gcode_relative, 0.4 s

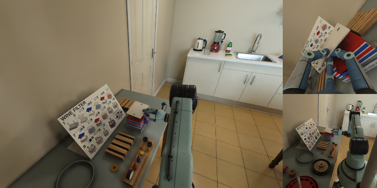R 282 -526 985, 100 2 -1, -1 -7 -100, 0, tips 0 -10 145, 5 5 144, -6 4 146. Base. Head -66 32. Camera 7 128 1578, 35 -77 -53, -91 -41 0

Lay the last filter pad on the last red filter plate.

G91 G1 X0.9 Y0.0 Z-4.7 A0.1 B6.7 C0.0 S14.9
